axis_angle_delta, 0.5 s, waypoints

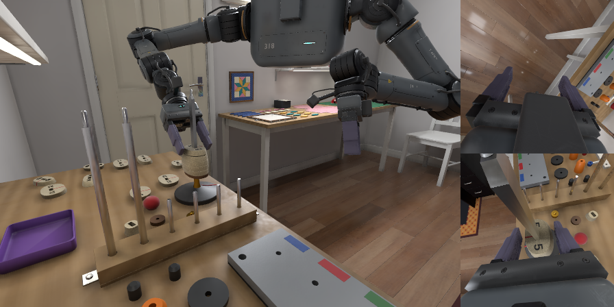R 494 -131 136, 38 64 -67, 86 -51 0, 64. L 329 224 123, 31 18 -93, 95 -10 30, 94. Base. Camera 962 201 297, -85 -42 -31, -44 90 -2

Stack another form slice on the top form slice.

right position: -3.0 -7.4 0.5; rotation: 0.08 -0.07 -0.99 13.7; gripper: 6.2
base: 0.0 0.0 0.0
